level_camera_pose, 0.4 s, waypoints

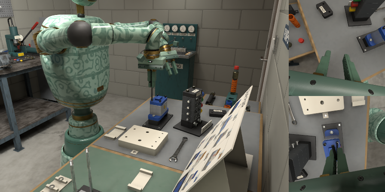R 32 313 970, 1 100 0, -94 1 34, 4. L 156 330 1227, 30 82 -49, -85 0 -52, 30. Base. Camera 506, 0 35 93, 100 0 0
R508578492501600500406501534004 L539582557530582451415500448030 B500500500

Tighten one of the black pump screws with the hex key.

R508579493500600500474501597000 L539583557
